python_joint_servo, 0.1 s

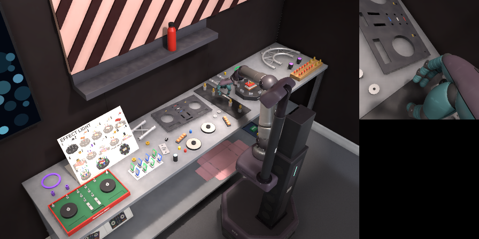R joints 35 20 6 91 38 52 -75, 544 -161 134, 1 1 -100, 90 44 2, 37, tips 14 21 125, 24 72 126, 6 72 126, -10 40 66, -22 39 60. Torso joints 444. Base. Camera -650 1332 1588, 55 -50 -67, -68 -74 -1
arm.servo_j([0.617, 0.357, 0.107, 1.589, 0.657, 0.912, -1.314])
arm.gripper.move(0.037)
arm.move_thumb(0.014, 0.021, 0.125)
arm.move_index(0.024, 0.072, 0.126)
arm.move_middle(0.006, 0.072, 0.126)
arm.move_ring(-0.010, 0.040, 0.066)
arm.move_little(-0.022, 0.039, 0.060)
torso.move(0.444)
base.move(0.000, 0.000, 0.000)

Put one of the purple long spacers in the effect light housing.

arm.servo_j([0.548, 0.335, 0.149, 1.708, 0.677, 0.782, -1.307])
arm.gripper.move(0.036)
arm.move_thumb(0.015, 0.021, 0.125)
arm.move_index(0.023, 0.073, 0.126)
arm.move_middle(0.006, 0.073, 0.126)
arm.move_ring(-0.010, 0.040, 0.065)
arm.move_little(-0.021, 0.039, 0.060)
